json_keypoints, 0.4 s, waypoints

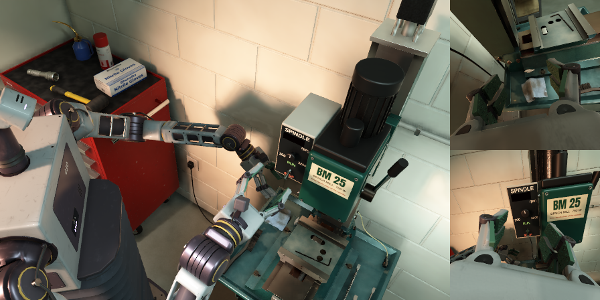R 585 -110 1346, 71 70 0, 64 -65 -41, 72. L 716 168 981, 60 -48 -64, -62 -78 0, 87. Camera 402 -612 1992, 11 69 -71, 99 -16 1
{"right": {"points": [499.4, -194.7, 1346.5, 555.4, -80.5, 1365.1, 614.2, -140.3, 1327.4]}, "left": {"points": [643.8, 225.2, 1057.5, 682.6, 126.0, 980.7, 749.0, 209.4, 980.5]}}

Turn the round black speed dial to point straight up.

{"right": {"points": [487.9, -207.2, 1342.7, 543.8, -92.9, 1361.0, 602.7, -152.6, 1323.3]}, "left": {"points": [644.6, 225.3, 1056.9, 683.3, 126.2, 980.0, 749.7, 209.6, 979.8]}}
